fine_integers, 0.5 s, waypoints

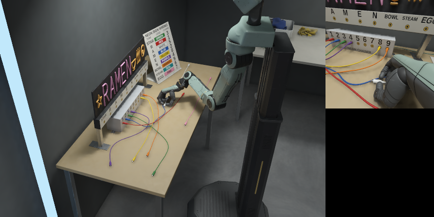R 485 -349 850, 19 46 -87, 95 -32 4, 2, tips 22 41 128, 24 72 131, 8 52 89, -14 48 79. Base. Camera 323 1687 2305, 7 -81 -59, -100 -9 0
48529,-34945,85019,-22671,-16478,-6272,183,2202,4099,12838,2392,7185,13098,795,5199,8948,-1361,4820,7937,0,0,0

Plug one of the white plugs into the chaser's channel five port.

48473,-34809,84729,-22627,-16450,-6234,0,2202,4599,12838,2396,6713,13046,790,5182,8953,-1362,4818,7899,1,0,0
